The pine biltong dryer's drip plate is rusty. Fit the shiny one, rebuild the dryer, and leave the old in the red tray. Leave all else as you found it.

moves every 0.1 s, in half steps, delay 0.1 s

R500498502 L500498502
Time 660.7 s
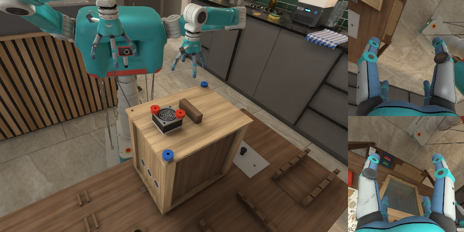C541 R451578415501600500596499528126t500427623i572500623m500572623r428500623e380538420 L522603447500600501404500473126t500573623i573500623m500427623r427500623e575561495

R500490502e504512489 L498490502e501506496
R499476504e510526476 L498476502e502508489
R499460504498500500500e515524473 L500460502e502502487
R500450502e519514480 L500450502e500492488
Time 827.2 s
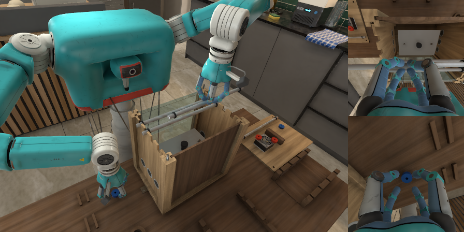C541 R461658330500600500424500565042t500472623i527500623m500528623r473500623e391587317 L527586361499600500479499402011t500512621i514500622m500488622r488500622e562529422

L456526462i480501488m502519488r520501487
L483542487i480501488m502519488r520501487
R500496502 L498542500i480501488m502519488r520501487
L500534502i480501488m502519488r520501487
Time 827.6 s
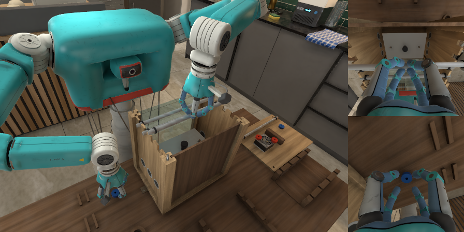C541 R461658330500600500424500565042t500472623i527500623m500528623r473500623e391587317 L519592354498600499478499402011t500512621i514500622m500488622r488500622e558531416

L498526500i480501488m502519488r520501487
L498522502i480501487m502519488r520501487
L498512502i480501487m502519488r520501487
L498502502i480501488m502519488r520501487
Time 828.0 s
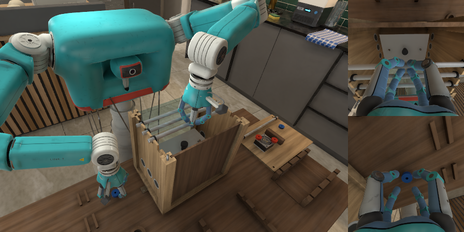C541 R461658330500600500424500565042t500472623i527500623m500528623r473500623e391587317 L519599354498600499478499402011t500512621i513500622m500488622r488500622e559535415

Li480501488m502519488r520501487
Li480501487m502519488r520501486
Li480501487m502519488r520501486
Li480501487m502519488r520501486
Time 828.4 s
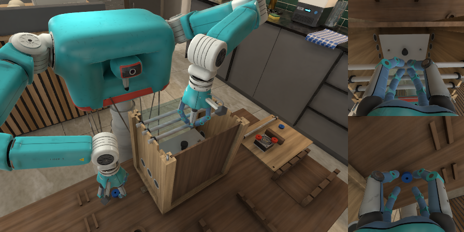C541 R461658330500600500424500565042t500472623i527500623m500528623r473500623e391587317 L519600354498600499478498402011t500512621i513500622m500488622r488500622e559535415

Li480501487m502519488r520501486
Li480501487m502519488r520501486
Li480501487m502519488r520501486
Li480501487m502519488r520501486
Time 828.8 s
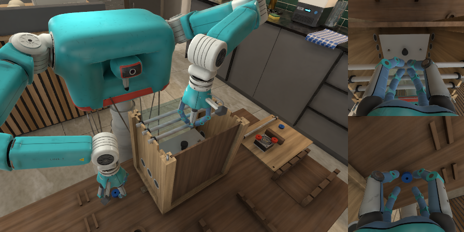C541 R461658330500600500424500565042t500472623i527500623m500528623r473500623e391587317 L519600354498600499478498402011t500512621i513500622m500488622r488500622e559535415

Li480501487m502519488r520501486
L498498502i480501487m502519488r520501486
Li480501487m502519488r520501486
Li480501487m502519488r520501486
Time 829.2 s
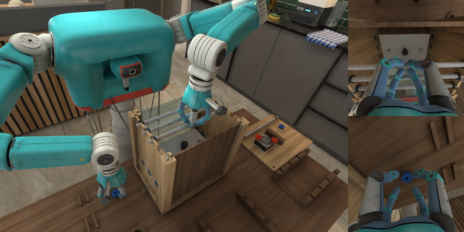C541 R461658330500600500424500565042t500472623i527500623m500528623r473500623e391587317 L519600354498600499478498402011t500512621i513500622m500488622r488500622e559535415

Li480501487m502519488r520501486
Li480501487m502519488r520501486
Lt500494497i489501495m501510495r511501494
Lt500499500i499500500m500501500r501500500
Lt500502500i502500500m500498500r498500500
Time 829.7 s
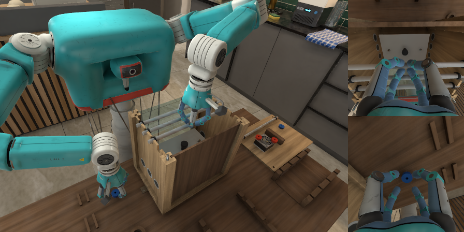C541 R461658330500600500424500565042t500472623i527500623m500528623r473500623e391587317 L519600354498600499478498402012t500513621i514500622m500488622r488500622e559534415

Lt500503500i503500500m500497500r497500500
Lt500504500i504500500m500497500r496500500
Lt500506500i506500500m500493500r493500500
Lt500507501i507500501m500492501r492500501
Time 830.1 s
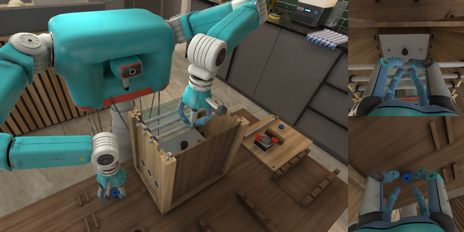C541 R461658330500600500424500565042t500472623i527500623m500528623r473500623e391587317 L519599354498600499478498402018t500516622i517500622m500485622r485500622e559535415

Lt500507501r494500501
Lt500503501i502500501m500497501
hold
hold
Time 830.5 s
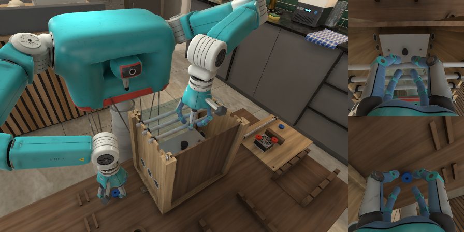C541 R461658330500600500424500565042t500472623i527500623m500528623r473500623e391587317 L519600354498600499478499402032t500523623i523500623m500478623r478500623e559535415

hold
L500484502
L500464502
L508450509
L527446521
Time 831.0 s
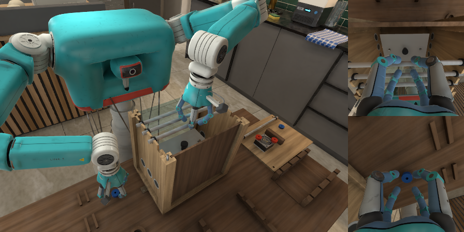C541 R461658330500600500424500565042t500472623i527500623m500528623r473500623e391587317 L519596354498600499478498402032t500523623i522500623m500478623r478500623e559533416

L550456537
L573476551500500498500
L585492559e549498572
L590498562e546500577
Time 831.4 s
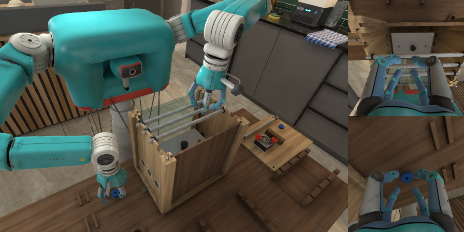C541 R461658330500600500424500565042t500472623i527500623m500528623r473500623e391587317 L529588361498600499478498402032t500523623i522500623m500478623r478500623e566530425

L588496562502500500500
L588496562
L590498562502498498500
L590502562
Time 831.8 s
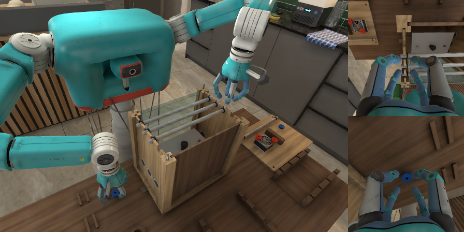C541 R461658330500600500424500565042t500472623i527500623m500528623r473500623e391587317 L552588376498600499479499402032t500523623i522500623m500478623r478500623e577532447

L587508560
L587516560
L585526559e513518567
L581538558500500498500
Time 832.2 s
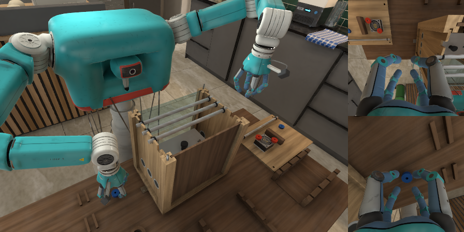C541 R461658330500600500424500565042t500472623i527500623m500528623r473500623e391587317 L571591388499600500479499402032t500523623i522500623m500478623r478500623e582537463

L576548555
L571558551
L566566546
L561574543
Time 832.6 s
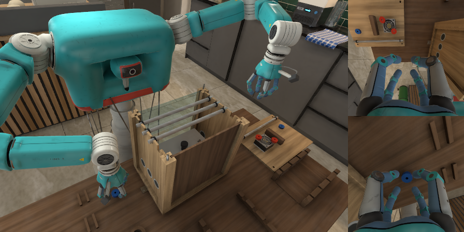C541 R461658330500600500424500565042t500472623i527500623m500528623r473500623e391587317 L588603400499600500479499402032t500523623i522500623m500478623r478500623e584543473

L557578540
L552582539
L552584539
L552582537e505520503
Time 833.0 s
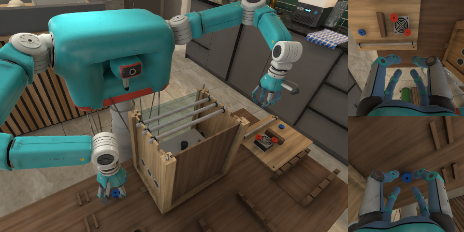C541 R461658330500600500424500565042t500472623i527500623m500528623r473500623e391587317 L600621408499600500479500402032t500523623i522500623m500478623r478500623e585549477

L552582537
L552582537
L548582536
L538582529500498498500
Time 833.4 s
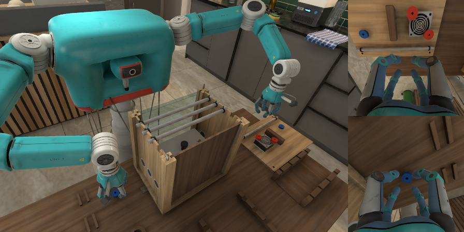C541 R461658330500600500424500565042t500472623i527500623m500528623r473500623e391587317 L610638415499600500479500402032t500523623i522500623m500478623r478500623e586553477

L526572519
L512554510
L503532504500500500500
L498512500
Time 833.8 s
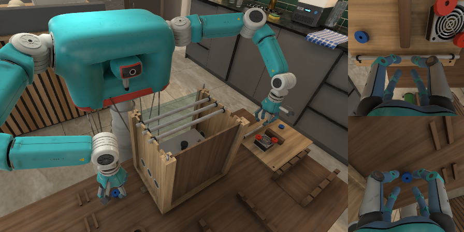C541 R461658330500600500424500565042t500472623i527500623m500528623r473500623e391587317 L617654420500600500480500402032t500523623i522500623m500478623r478500623e588560474

hold
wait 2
L500496502
hold
hold
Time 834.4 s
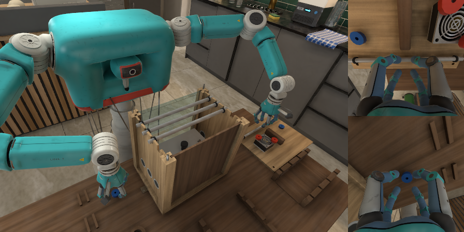C541 R461658330500600500424500565042t500472623i527500623m500528623r473500623e391587317 L617655420499600500480500402032t500523623i522500623m500478623r478500623e588561473

hold
L500512502
L500528502500498500500
L500532502
L500528500
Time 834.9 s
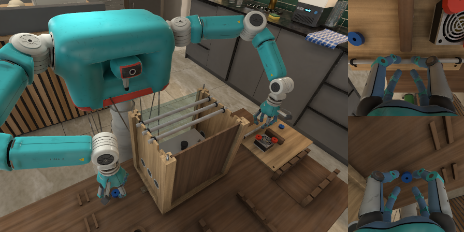C541 R461658330500600500424500565042t500472623i527500623m500528623r473500623e391587317 L617660420499600500480500402032t500523623i522500623m500478623r478500623e588564471

L500516502
hold
hold
L498496500
Lt500496500i496500500m500504500r504500500
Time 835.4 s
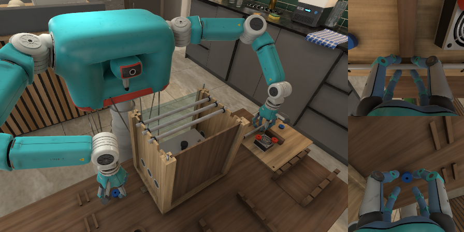C541 R461658330500600500424500565042t500472623i527500623m500528623r473500623e391587317 L617663420499600500480500402032t500523623i522500623m500478623r478500623e589565470

Li495500500m500505500r505500500
Lt500496500i495500500m500505500r505500500
L500498502500498500500t500496500i495500500m500505500r505500500
Lt500496500i496500500m500504500r504500500
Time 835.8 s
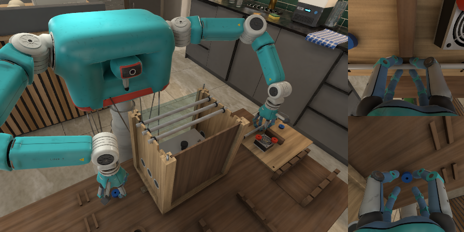C541 R461658330500600500424500565042t500472623i527500623m500528623r473500623e391587317 L617663420499600500481500402024t500519623i518500623m500482623r482500623e589565470

L498498500t500499500i498500499m500502499r502500499
Lt500496498i492500496m500508496r508500496
Lt500490494i483500490m500517490r516500490
L500494500t500485491i477500486m500522486r522500486
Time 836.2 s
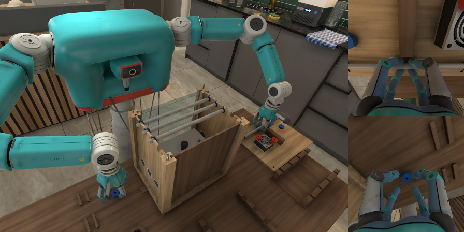C541 R461658330500600500424500565042t500472623i527500623m500528623r473500623e391587317 L617663420499600500481500402016t500515622i515500622m500486622r486500621e589565470

L500482502m500520488r519500489
L500468502m500518490r517500491
L498464500t500488493r517500490
L498466500t500490495m500518489r518500489e497480507
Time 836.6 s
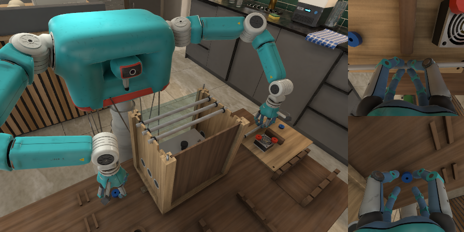C541 R461658330500600500424500565042t500472623i527500623m500528623r473500623e391587317 L617658420500600500481500402011t500513620i514500622m500488621r488500621e588563472

L498478502
hold
hold
hold
hold
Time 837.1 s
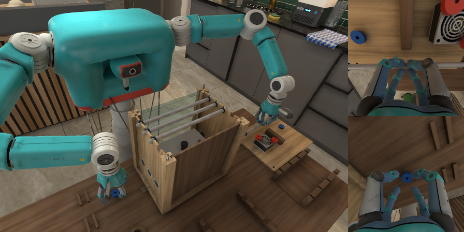C541 R461658330500600500424500565042t500472623i527500623m500528623r473500623e391587317 L617656420499600500481500402012t500513620i513500622m500488621r488500621e588561472

L500476502
L500450502
L500422500
L498404500
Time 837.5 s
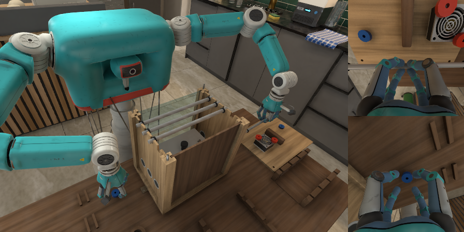C541 R461658330500600500424500565042t500472623i527500623m500528623r473500623e391587317 L617649420499600500481500402012t500513620i513500622m500488621r488500621e588559474

L498394502
L498392502
L498392502
L498392500
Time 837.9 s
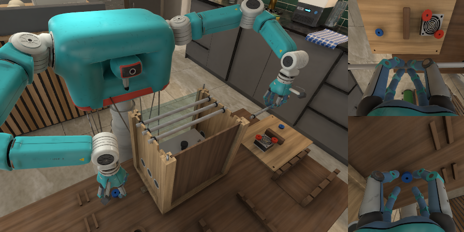C541 R461658330500600500424500565042t500472623i527500623m500528623r473500623e391587317 L617623420500600500481500402012t500512620i513500622m500488621r488500621e584550482

L498392500500502500500
L493392497e491472504
L481396487
L467402476
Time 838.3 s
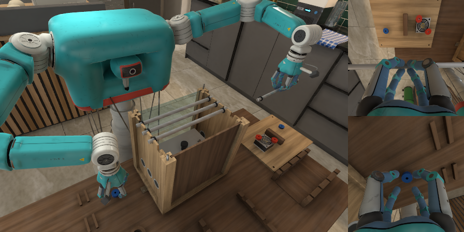C541 R461658330500600500424500565042t500472623i527500623m500528623r473500623e391587317 L616603419500600500481500402012t500512620i513500622m500488621r488500621e583546484

L452420462t500491495m501518489
L437440451m501518489
L425462441m501518489
L418478436m501518489
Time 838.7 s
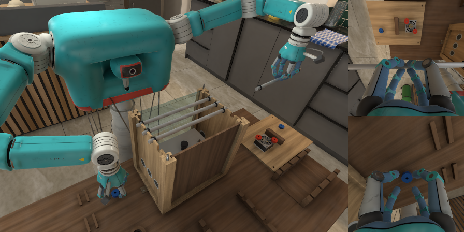C541 R461658330500600500424500565042t500472623i527500623m500528623r473500623e391587317 L605588410500600500481500402012t500513620i513500622m500488621r488500621e582542480

L416490435500502500500m501518489e499482451
L416494433m501518488e496480448
L416496435m502518488e497484442
L416496435m502518488e496486438
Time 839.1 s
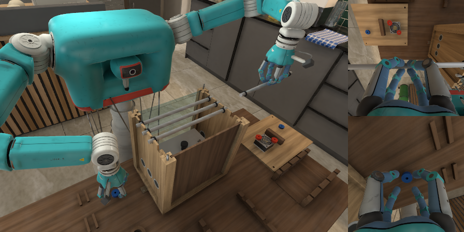C541 R461658330500600500424500565042t500472623i527500623m500528623r473500623e391587317 L584586394500600500480500402012t500513620i513500622m500488621r488500621e582537466

L416498435m502518489e491486432
L418496434500502502500i479500487m502518489e486486429
L418496434m502518488e484488426
L416496435m502518488e480488427
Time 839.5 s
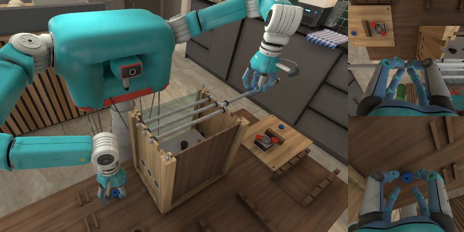C541 R461658330500600500424500565042t500472623i527500623m500528623r473500623e391587317 L566586379499600501479501402012t500513620i513500622m500488621r488500621e579534451

L416498437m502518488e473490426
L416496435498502500500m502518488e467490423
L416496435m502518488
L416494435m502518488
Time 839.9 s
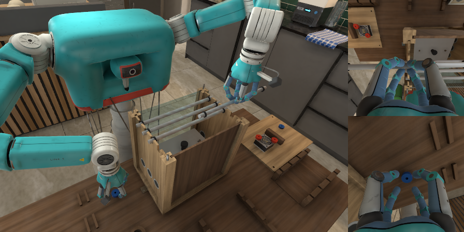C541 R461658330500600500424500565042t500472623i527500623m500528623r473500623e391587317 L548586365500600500478500402012t500513620i513500622m500488621r488500621e572532434

L416496435m502518488
L416498437m502518488
L421504440500502502500m502518488
L433512448m502518488
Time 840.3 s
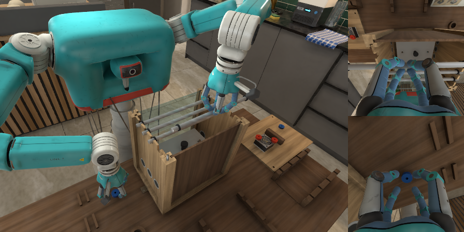C541 R461658330500600500424500565042t500472623i527500623m500528623r473500623e391587317 L532587352500600500478500402012t500513620i513500622m500488621r488500621e563532421

L459528469m502518488
L484538491m502518488
L498538500m502518488
L500530500m502518488e504508499
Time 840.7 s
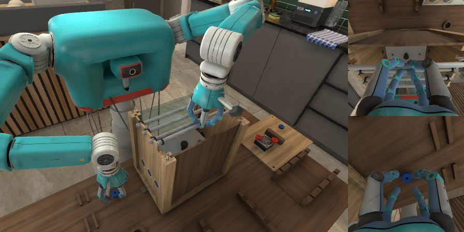C541 R461658330500600500424500565042t500472623i527500623m500528623r473500623e391587317 L525595346499600500478500403012t500513620i513500622m500488621r488500621e557536411

L498526502498500500500m502518488r518500488
L498520502i479500486m502518488
L500512502m502519488
Li479500487m503519489
